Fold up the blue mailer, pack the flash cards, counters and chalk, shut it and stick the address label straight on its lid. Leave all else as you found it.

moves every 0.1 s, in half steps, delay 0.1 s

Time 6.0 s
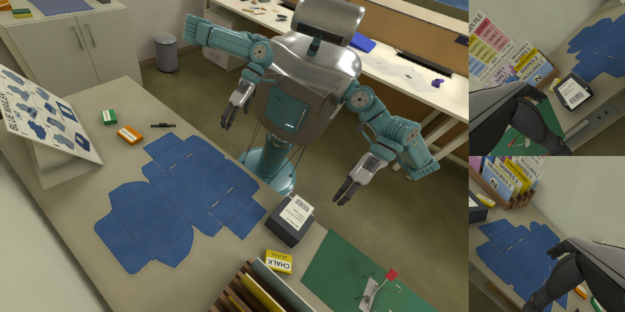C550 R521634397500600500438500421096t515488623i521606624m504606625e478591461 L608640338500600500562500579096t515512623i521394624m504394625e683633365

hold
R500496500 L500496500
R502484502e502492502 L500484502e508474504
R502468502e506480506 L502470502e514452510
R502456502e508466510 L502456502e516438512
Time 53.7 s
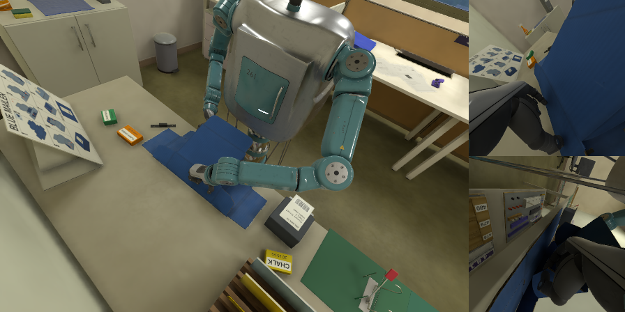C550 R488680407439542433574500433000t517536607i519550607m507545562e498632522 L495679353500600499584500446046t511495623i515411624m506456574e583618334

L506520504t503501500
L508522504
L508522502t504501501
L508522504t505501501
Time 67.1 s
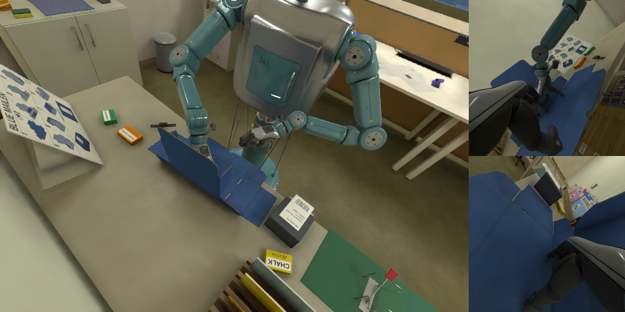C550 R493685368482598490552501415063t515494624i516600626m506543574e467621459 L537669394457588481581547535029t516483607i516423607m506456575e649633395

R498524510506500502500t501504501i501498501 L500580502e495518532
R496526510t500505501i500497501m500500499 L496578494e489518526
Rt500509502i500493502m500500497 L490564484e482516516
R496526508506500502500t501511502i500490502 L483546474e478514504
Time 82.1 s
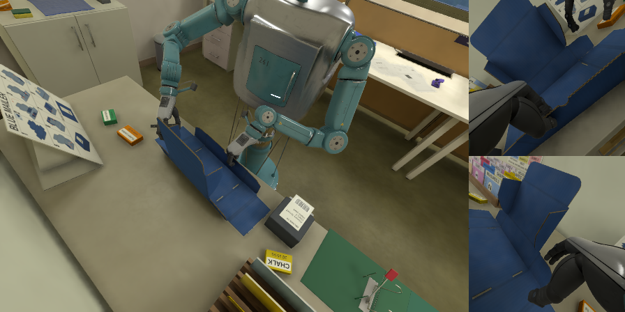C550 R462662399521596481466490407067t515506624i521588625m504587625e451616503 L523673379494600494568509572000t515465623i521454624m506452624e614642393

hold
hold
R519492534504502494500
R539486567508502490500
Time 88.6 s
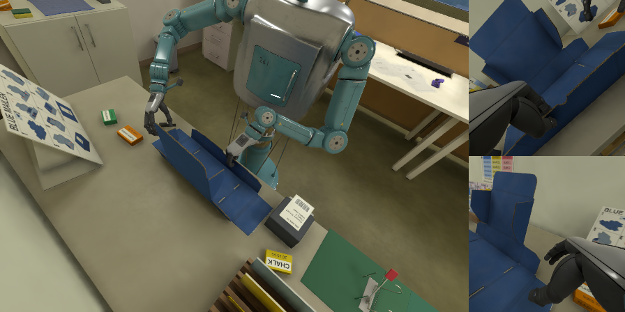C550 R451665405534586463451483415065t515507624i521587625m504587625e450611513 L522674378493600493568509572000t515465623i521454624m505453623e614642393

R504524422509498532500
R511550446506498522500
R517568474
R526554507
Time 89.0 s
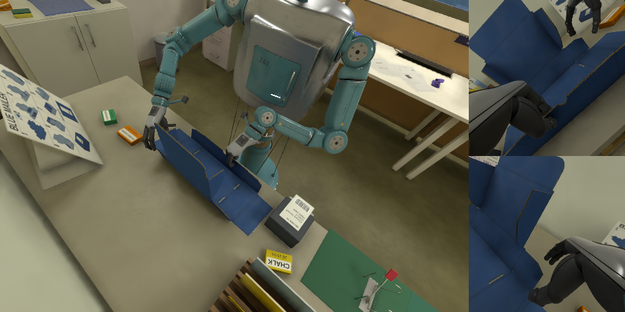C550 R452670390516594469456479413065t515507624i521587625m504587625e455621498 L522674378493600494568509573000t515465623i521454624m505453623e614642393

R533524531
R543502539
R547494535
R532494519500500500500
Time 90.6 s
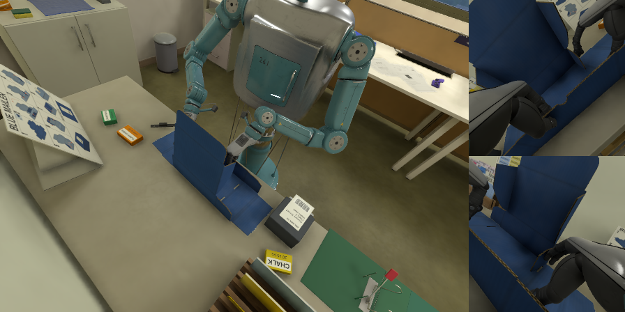C550 R478678395509591459454467418065t515506624i521586626m504587625e474638507 L522674378493600493568509572000t515465623i521454624m505453623e614642393

R517504434498500502500i500501499
R507508444
R501506466i500502499
R498502492i500502500
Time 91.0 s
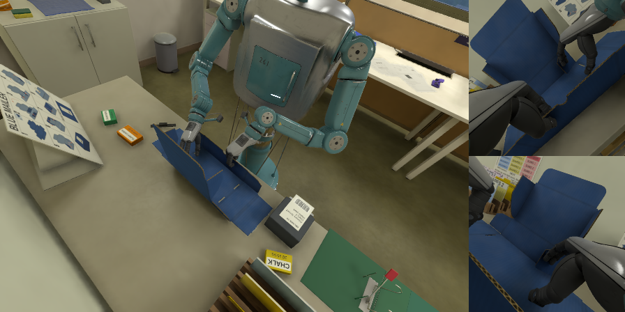C550 R482679383507590456454464419064t515506624i522585625m504587625e480642496 L522674378493600493568509572000t515465623i521454624m505453623e614642393

R493496528502500498500i500502500
R485488554504498498500
R475484557514496494500i499502500
R465484549522494490500
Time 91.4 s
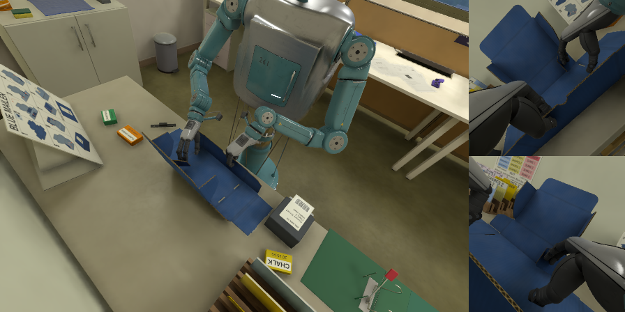C550 R481677387508590457454465418065t515506624i522587625m504587625e477641500 L522674378493600494568509572000t515465623i521454624m505453623e614642393

R449484545520494492500i500501500e424442524
R437480547516496494500
R441454539516496494500i500499500
R457428531518494492500
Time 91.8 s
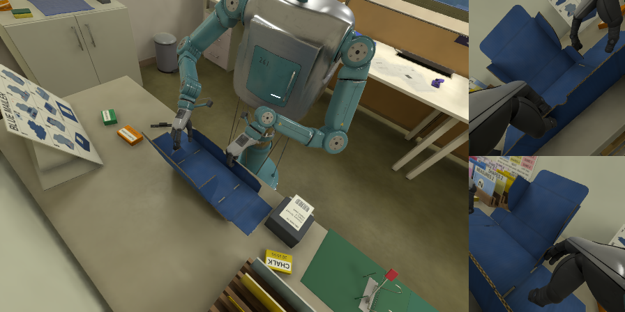C550 R472673398514594469455478413066t515506624i521588625m504587625e463630506 L522674378493600494568509572000t515465623i521454624m505453623e614642393

R489432542518496488500
R521456560516498486500
R547482569510502488500
R561498573506504488500
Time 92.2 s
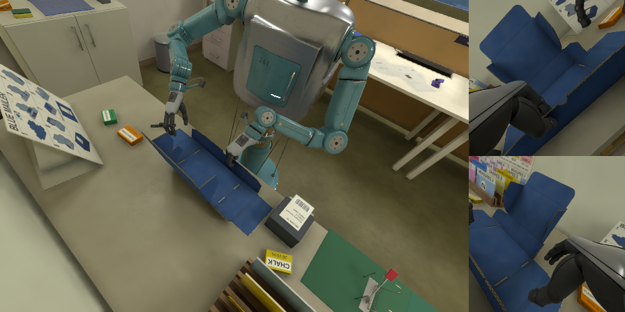C550 R469660408522596481457492410066t515506624i521587625m504587625e454618511 L522674378493600494568509572000t515465623i521454624m505453623e614642393

R567506573504504488500
R565508571504504488500
R559508565504504488500e509480546
R551508557504504490500e507480538
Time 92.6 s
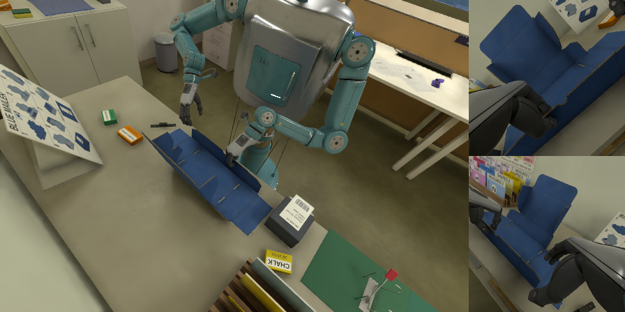C550 R483660424529594483453498412066t515506624i521587625m504587625e455614523 L522674378493600494568509572000t515465623i521454624m505453623e614642393

R531504533e502488522
Re500496506
hold
hold
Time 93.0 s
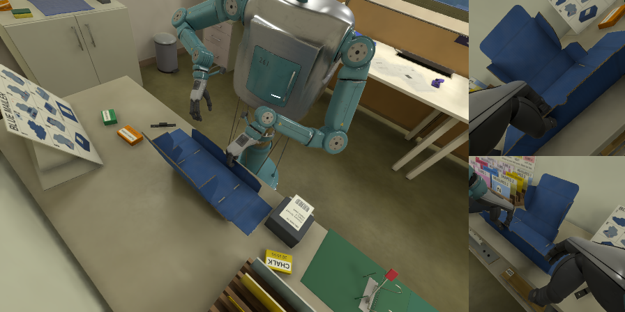C550 R490661432533593484452502412066t515506624i521587625m504587625e456611528 L522674378493600494568509572000t515465623i521454624m505453623e614642393

hold
R504534492
R506564484 L504524500
R495570474
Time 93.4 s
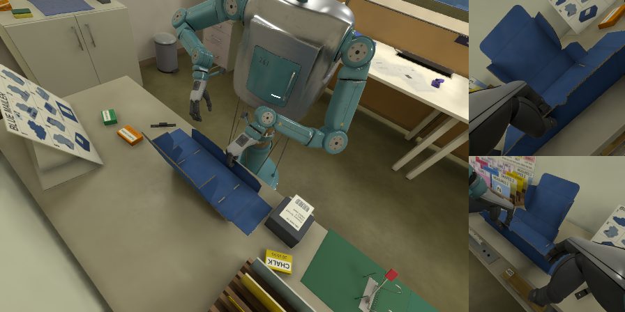C550 R490663431533593484452502412066t515506624i521587625m504587625e457613528 L522674378493600493568509572000t515465623i521454624m505453623e614642393

R481554462
R467528445
R461506429
R476496418
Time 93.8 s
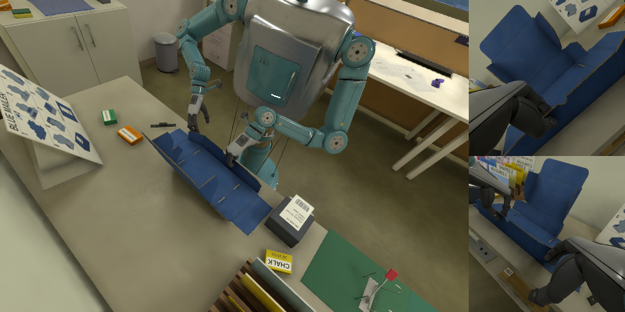C550 R488675424533593484452502412065t515506624i521587625m504587625e460621522 L522674378493600493568509572000t515464623i521453624m505453623e614642393

R504494416i500501500
R536496423
R557498437e533542431
R565502463i501502500e535536451
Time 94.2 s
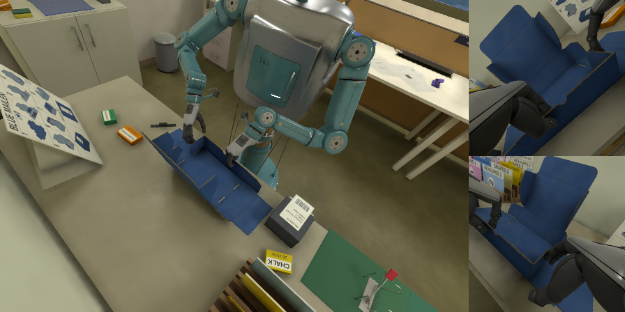C550 R488674408533593484452502412065t515506624i521586625m504587625e463629507 L522674378493600493568509572000t515464623i521453624m505453623e614642393

R560502483i501502500e531528473
R538504495e522518488
R508502498e506504498
R468500505e482486512
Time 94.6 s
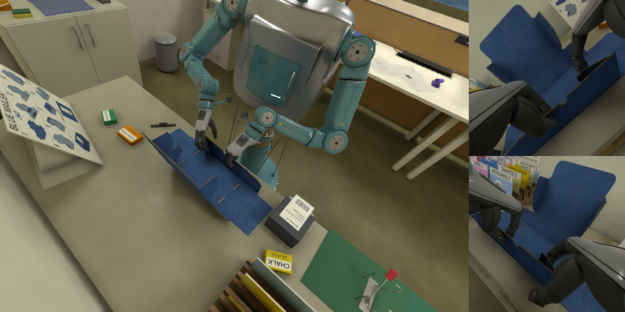C550 R499674402533593484452502412066t515506624i521588625m504587625e469635500 L522674378493600494568509572000t515464623i521453624m505453623e614642393

R434500515e465468527
R425498538i500499500e457456551
R431492559e459446569
R451464567e459438569 L504522500
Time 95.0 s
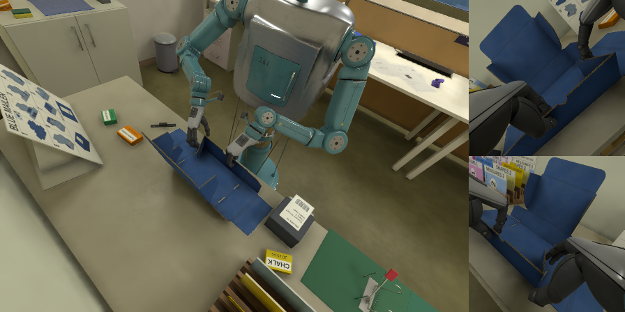C550 R489674406533593484452502412066t515506624i521589625m504587625e463630506 L522674378493600494568509572000t515464623i521453624m505453623e614642393

R465438559500502498500t500504500i500497500m500497500e461432561 L504518500
R465448541492506490500t500506500i500494500m500495500 L502514498
R456472525482512482500 L500510498
R452488519478514478500t500505500i500495500m500495500 L500508498500496498500
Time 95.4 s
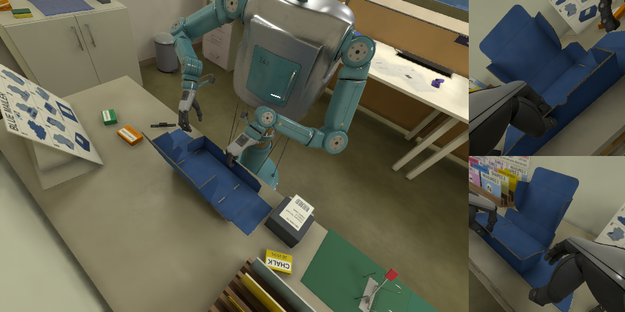C550 R480664418535592481450501413061t515509624i521586625m504585625e455616519 L522674378494600494568509572000t515464623i521453624m505453624e614642393

R450492517478514478500t500500501i500499500m500499500 L502506498
R448502521478512476500t500510500i500493500m500497500 L502506498500494500500
R449514529478510476500t500501500i500498500 L502506498500490500500
R451530535480508476500t500507499i500495500m500497500 L500506500500490500500
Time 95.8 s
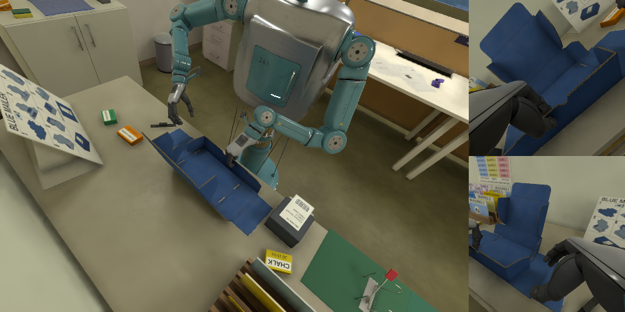C550 R470662422546580462442496419053t515513625i521581625m504581625e454606530 L522673378494600494566508574000t515464623i521453624m505453624e613642393

R453544537482506478500t500498500i499500500 L500506500500492500500
R453550537482506480500i499500500e480472484 L500506498500494500500
R451552539484504480500i500501500e486490480 L500510498
R463544535488500484500e494506484 L502510500500498498500
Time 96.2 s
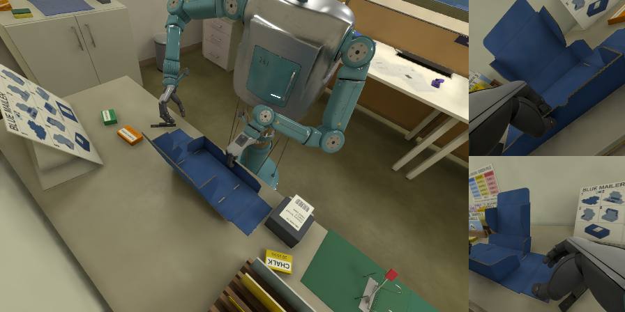C550 R460669429555566449436494423047t515516624i521578625m504579625e451599531 L522673378494600494562509578000t515464623i521454624m505452624e612643395

R484526518494498490500 L502510500
hold
hold
hold
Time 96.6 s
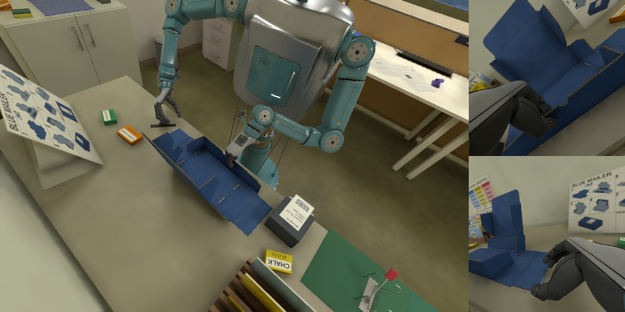C550 R455674434560558445436494423048t515515624i521578625m504578625e450600528 L522673378495600493562508578000t514464622i521454624m505452624e611643395

hold
R500500500
hold
R500498500
Lt506466483m500512493
R500500500
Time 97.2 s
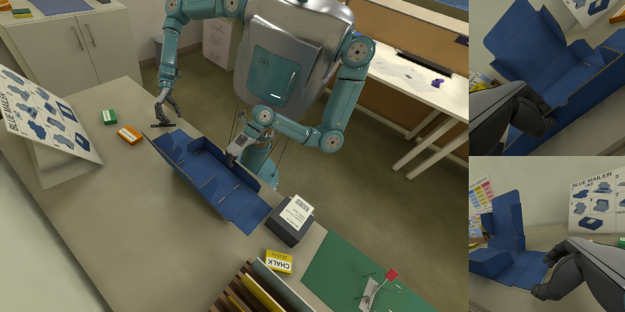C550 R456674434560559445436494423048t515515624i521578625m504578625e450599528 L522673378495600493562508578000t514464622i521454624m505452624e611643395

hold
R500502500t500498500i500502500m500502500
R502504504t500497500i500503500 L500506498504500498500
R506508508 L498498496508500494500
R506512508 L492484490512498488500
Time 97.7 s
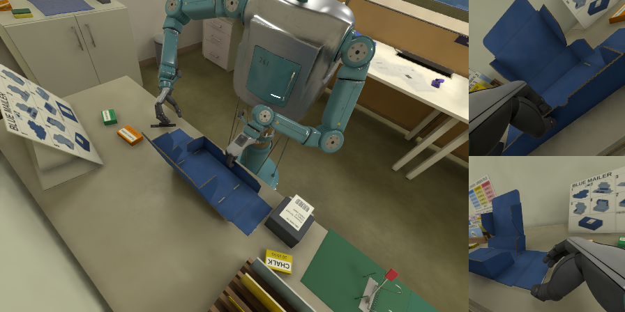C550 R456674434560559445436494423050t515514624i521580625m504580625e450599529 L522673378495600494562507578000t515464623i521454624m506452624e611643395

R504514506 L488470484518498482500m500513492e451480471
R504514504 L484462482522500480500
R504514504 L482462480524502480500e441466461
R504512502 L484468482522500482500e449464463
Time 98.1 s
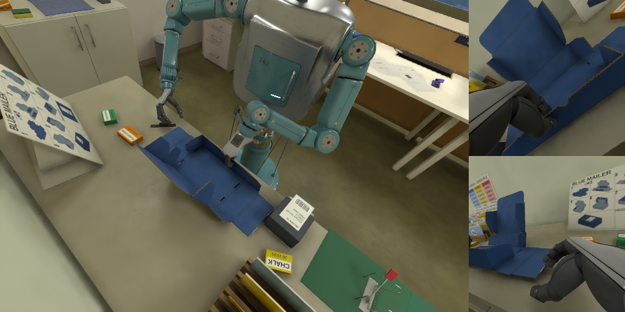C550 R457677436560559446436494423053t515513624i521581625m504580625e451601529 L520668375507600506561491579000t515464623i521454624m504452624e602639390

R502510502 L488476486516500486500e461468469
L494486492508500492500
hold
hold
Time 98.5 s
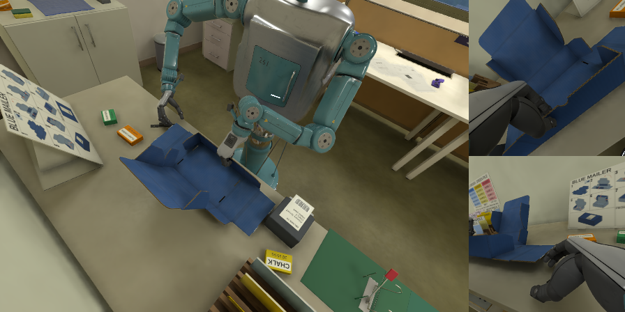C550 R457679436560559445436494423053t515513624i521581625m504580625e452602529 L518663373517597517560476576000t515464623i521453624m503452624e594633384

hold
hold
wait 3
R498508494500498500500 L498496498504500498500e494492492
R498514488502496500500 L496492496508500496500e490484486
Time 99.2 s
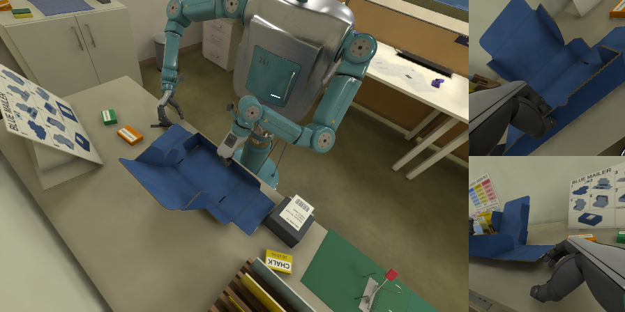C550 R457679436560559446436494423053t515513624i521581625m504580625e452602529 L518663373517597517560476576000t515464623i521454624m503452624e594633384

R502514490 L496494494e492488488
R508512492
R522508486
R533504473
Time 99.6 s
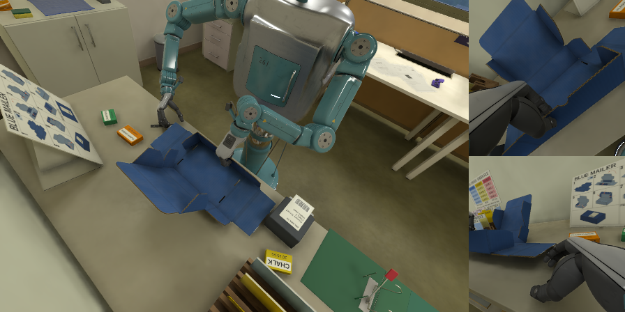C550 R458682434561559447437495422053t515513624i521581625m504580625e451605526 L517662372519596521559472575000t515464623i521453624m503452624e592631382

R541500465 L500500500
R541492465
R535468471498500500500 L502504504498500502500
R530444475 L504508506494500504500e516502496
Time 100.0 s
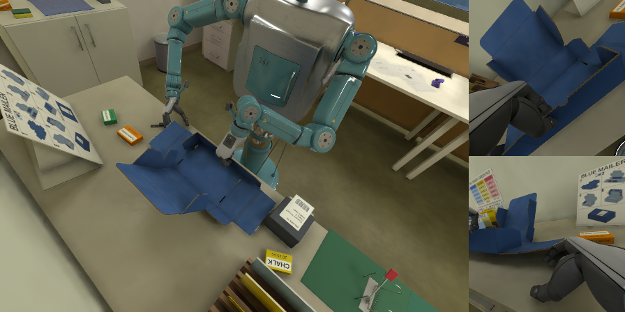C550 R466682428561559447437495422053t515513624i521581625m504580625e453609526 L517662372519596520559472576000t515464623i521453624m503452624e592631382

R531428473 L510516510490498508500i497523487m502513491e528508497
R535424467 L512524514486500512500e538516507
R531442471 L514530518484500514500
R520470484t500498500i500502500m500503500 L514532518482500516500
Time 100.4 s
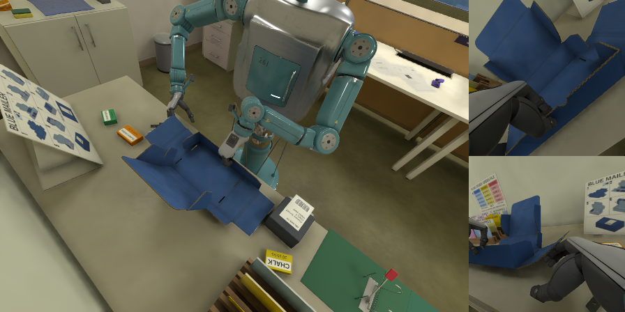C550 R472668422561559447437495422053t515513624i521581625m504580625e455609529 L519665374513598514560481577000t515465623i521454624m504452624e598633382

R496518508t500492500i501509500m500509500 L514534516480500516500
R473558531t500492500i501511500 L512532516482500514500
R465576541i501511500 L510528512484500512500
R475572537 L508524508486500510500
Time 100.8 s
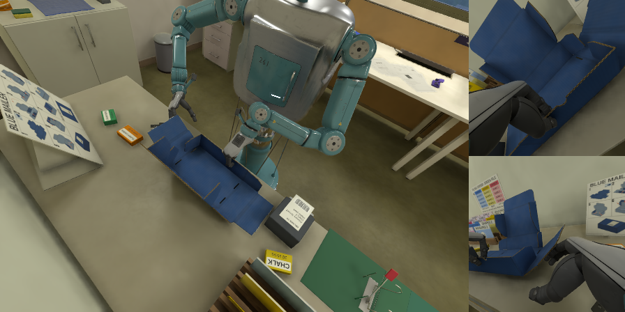C550 R472670423561559447437495422065t515507625i521588625m504587625e455609529 L521671377501600501561499579000t515465623i521453624m504453624e607638386

R488546522 L506518506492500508500
L502516504496500504500
Ri500499500
Ri500498500
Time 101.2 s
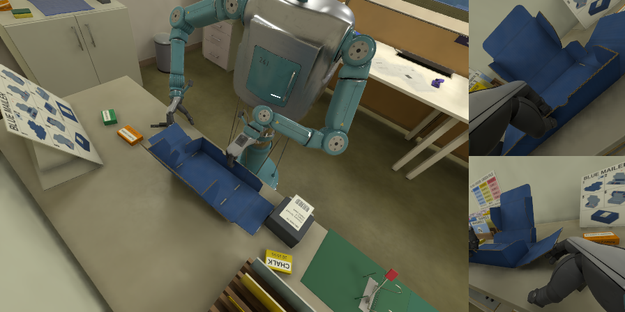C550 R469680428561558446437494422072t515505624i521594625m504589625e455609527 L522674378494600493561509579000t515465623i521454624m504453623e612639388

Ri500497500
Ri500497500
Rt500496500i500501500m500504500 Lt504473489i498517491m501509495
R496502494504504498500t500491500i500508500m500509500 L502512502t501490497i499506497m500503498
R492502488506508496500t500488500i500510500m500512500 L502510504t500501500i500499500m500499500
R492502486506510496500i500510500 L504508504t500501500
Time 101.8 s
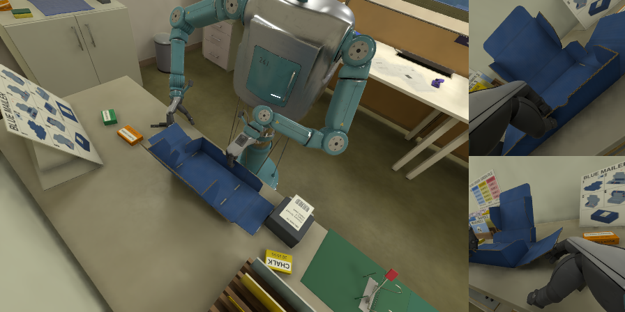C550 R469680428561559446436495423077t515501625i521594625m504593625e455610527 L522674378494600493561509579000t515466623i521454624m504453623e612639389

R492502486506510496500i500508499 L504504502t500501500i500498501m500498500
R492502488506510496500 L504500502t500501499i500498500m500497500
R492500486504510496500 L502496502t500504499i500493500m500491500
R492500488506510498500i500498501 L500490500t500511501i500483500m500484502
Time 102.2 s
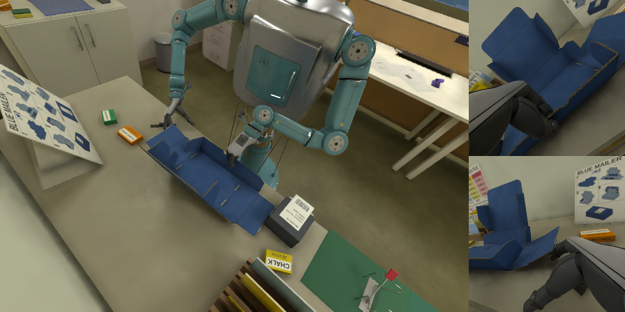C550 R467680425559559445431501428096t515492624i521605624m504601625e457613528 L523674379495600494561508579003t515468623i521450625m504451623e612640389

R492500488506508498500i500497501 L500480500t501512501i500477498m500484502
R494500492504506498500 L502454496t501506501i500485500
L504432488504502504500t500499500i500495500e497482472
Ri500499500 L517442462512504512500t500495500
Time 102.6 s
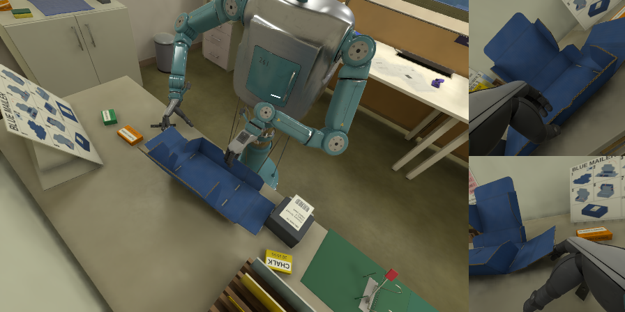C550 R465680422557560443427505432095t515492624i521602625m504601625e460616528 L523669379495600494561508579031t515479624i521432624m504434625e611639388

L531466435520508520500
L536482421524508524500
L536486421525508526500
L534488421525508526500
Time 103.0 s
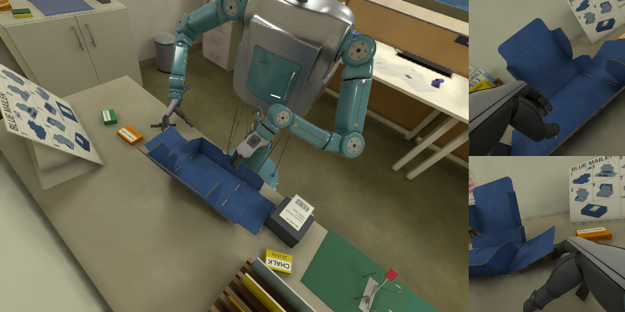C550 R465680422557560443427505432094t515492624i521601625m504601625e460616528 L528660368483598507564506577027t515474624i521433625m504433625e623633381

L532488421526508523500
L518492420526506523500
L500500420526502523500
L474512423528496523500
